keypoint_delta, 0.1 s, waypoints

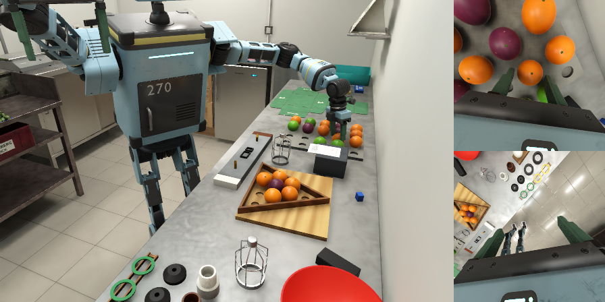R -273 91 545, 5 100 -7, -83 0 -56, 110. L 485 555 1183, 15 99 -6, 28 -10 -96, 60. Base. Camera 608, 0 47 88, 100 0 0

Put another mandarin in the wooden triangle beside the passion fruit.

R500500499499500502499499502 L502514499501500504502499495 B500500500
